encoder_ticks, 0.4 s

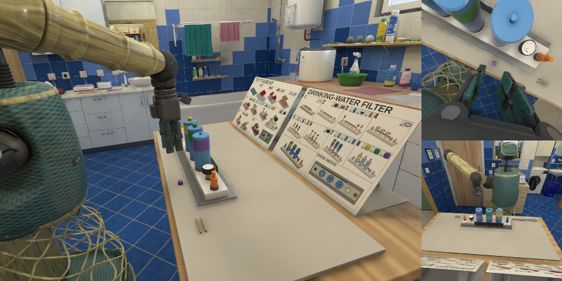R joints 145 40 51 121 -55 -73 39, 580 -143 159, 1 1 -100, 38 -92 0, 35. Torso joints 473. Base. Camera 670 -819 431, 4 93 -37, 100 -7 -5
3696,2508,2625,3428,1424,1216,2488,35,473,0,0,2048

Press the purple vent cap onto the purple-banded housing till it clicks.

3643,2509,2584,3471,1346,1291,2542,35,473,0,0,2048
